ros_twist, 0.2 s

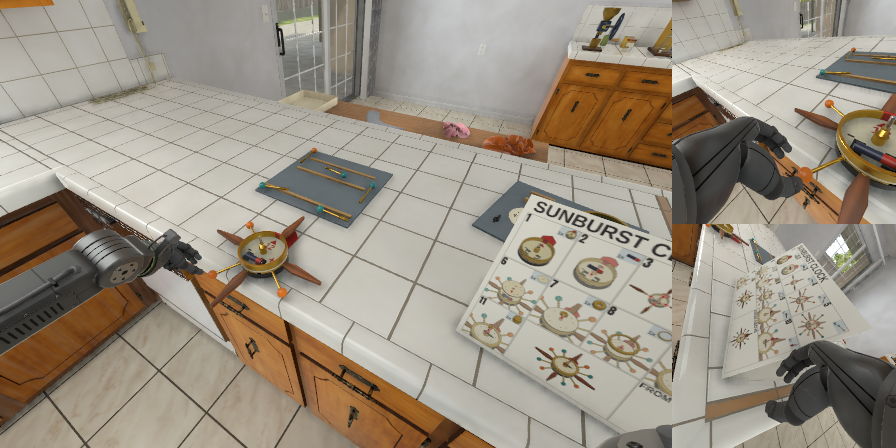R -19 -640 158, 0 0 -100, 100 0 0, 32, tips 13 17 104, 20 61 105, 5 62 106, -8 34 55, -18 32 50. L 601 180 68, 6 -48 -88, -95 -30 10, 32, tips 13 -17 105, 20 -61 105, 5 -62 105, -8 -34 55, -18 -33 50. Base. Head -14 42. Camera 132 -22 554, 72 -18 -67, -25 -97 0

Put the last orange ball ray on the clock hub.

right_twist: {linear: {x: 0.000, y: 0.000, z: 0.000}, angular: {x: 0.00, y: 0.00, z: 0.00}}
right_gripper: {position: 0.032}
right_thumb: {thumb_x: 0.000, thumb_y: 0.000, thumb_z: 0.000}
right_index: {index_x: 0.000, index_y: 0.000, index_z: 0.000}
right_middle: {middle_x: 0.000, middle_y: 0.000, middle_z: 0.000}
right_ring: {ring_x: 0.000, ring_y: 0.000, ring_z: 0.000}
right_little: {little_x: 0.000, little_y: 0.000, little_z: 0.000}
left_twist: {linear: {x: 0.000, y: 0.000, z: 0.000}, angular: {x: 0.00, y: 0.00, z: 0.00}}
left_gripper: {position: 0.032}
left_thumb: {thumb_x: 0.000, thumb_y: 0.000, thumb_z: 0.000}
left_index: {index_x: 0.000, index_y: 0.000, index_z: 0.000}
left_middle: {middle_x: 0.000, middle_y: 0.000, middle_z: 0.000}
left_ring: {ring_x: 0.000, ring_y: 0.000, ring_z: 0.000}
left_little: {little_x: 0.000, little_y: 0.000, little_z: 0.000}
cmd_vel: {linear: {x: 0.000, y: 0.000}, angular: {z: 0.00}}
head: {pan: 0.00, tilt: 0.00}
